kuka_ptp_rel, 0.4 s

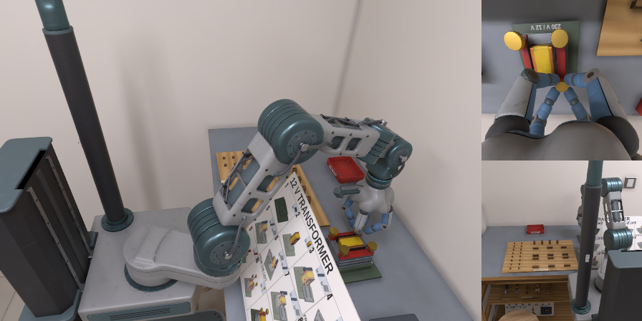R joints 22 -34 25 92 1 63 -33, 619 26 99, 0 -1 -100, 71 71 -1, 19, tips 0 -19 156, 19 0 157, 0 19 157, -19 0 157. Torso joints 577. Base. Camera 186 -508 764, 13 79 -60, 99 -15 2

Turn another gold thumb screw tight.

PTP_REL {A1 -5.81, A2 8.06, A3 -1.62, A4 2.48, A5 -0.43, A6 -0.97, A7 47.19}
GRIP(4.1)
